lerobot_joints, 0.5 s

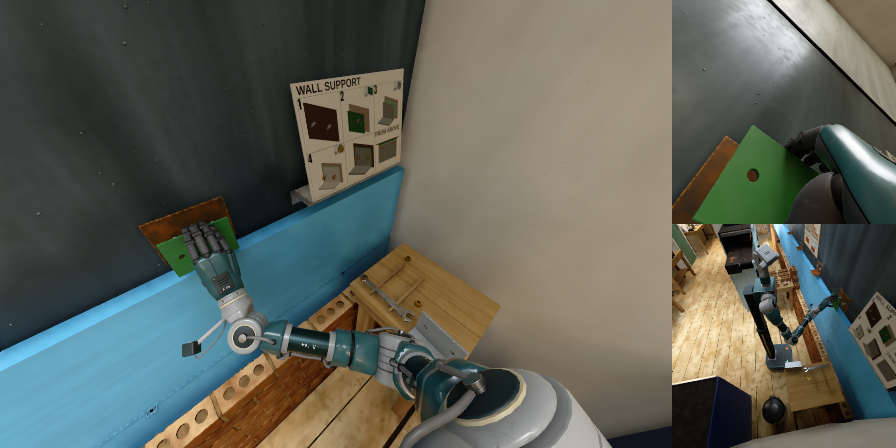R joints 25 18 -51 99 -100 -49 112, 605 28 1158, 99 12 -1, 1 -1 100, 96, tips 15 -16 122, 21 101 125, 5 101 125, -13 102 122, -27 96 106. Torso joints 810. Base. Head -32 40. Camera 126 -47 1541, 65 -40 -64, -53 -85 0
{"j1.pos": 24.8, "j2.pos": 18.0, "j3.pos": -51.4, "j4.pos": 98.8, "j5.pos": -99.8, "j6.pos": -49.2, "j7.pos": 111.5, "grip.pos": 100, "thumb_x.pos": 14.7, "thumb_y.pos": -15.8, "thumb_z.pos": 121.7, "index_x.pos": 20.8, "index_y.pos": 101.1, "index_z.pos": 125.1, "middle_x.pos": 5.1, "middle_y.pos": 101.3, "middle_z.pos": 125.0, "ring_x.pos": -12.7, "ring_y.pos": 102.1, "ring_z.pos": 121.9, "little_x.pos": -27.5, "little_y.pos": 96.4, "little_z.pos": 106.4, "t1.pos": 810.3, "forward.pos": 0.0, "left.pos": 0.0, "turn_left.pos": 0.0, "pan.pos": -31.9, "tilt.pos": 40.0}

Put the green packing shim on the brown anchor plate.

{"j1.pos": 28.5, "j2.pos": 16.1, "j3.pos": -51.5, "j4.pos": 93.0, "j5.pos": -100.4, "j6.pos": -48.8, "j7.pos": 115.3, "grip.pos": 91, "thumb_x.pos": 14.6, "thumb_y.pos": -8.1, "thumb_z.pos": 123.9, "index_x.pos": 20.9, "index_y.pos": 97.1, "index_z.pos": 126.1, "middle_x.pos": 5.4, "middle_y.pos": 99.7, "middle_z.pos": 125.1, "ring_x.pos": -12.6, "ring_y.pos": 102.1, "ring_z.pos": 121.9, "little_x.pos": -27.6, "little_y.pos": 96.7, "little_z.pos": 105.9, "t1.pos": 810.3, "forward.pos": 0.0, "left.pos": 0.0, "turn_left.pos": 0.0, "pan.pos": -31.8, "tilt.pos": 40.0}
